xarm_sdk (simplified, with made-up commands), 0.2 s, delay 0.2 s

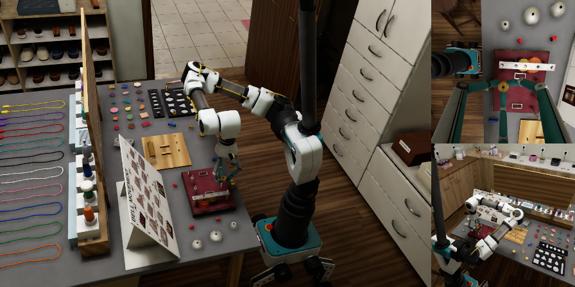R 394 5 106, -1 0 -100, 89 -46 0, 18, tips 0 -15 199, 13 8 199, -13 8 199. Base. Camera 758 982 1228, -23 -71 -67, -96 26 6
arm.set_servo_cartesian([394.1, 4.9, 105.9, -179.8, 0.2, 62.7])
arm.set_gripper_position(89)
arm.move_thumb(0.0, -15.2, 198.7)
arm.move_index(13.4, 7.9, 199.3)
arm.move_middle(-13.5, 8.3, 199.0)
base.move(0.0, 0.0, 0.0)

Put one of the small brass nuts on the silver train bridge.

arm.set_servo_cartesian([389.6, 49.9, 106.7, -179.8, -0.1, 88.7])
arm.set_gripper_position(16)
arm.move_thumb(0.0, -4.1, 195.5)
arm.move_index(-1.7, -1.1, 194.0)
arm.move_middle(2.3, -0.8, 193.0)
base.move(0.1, 0.0, 0.0)
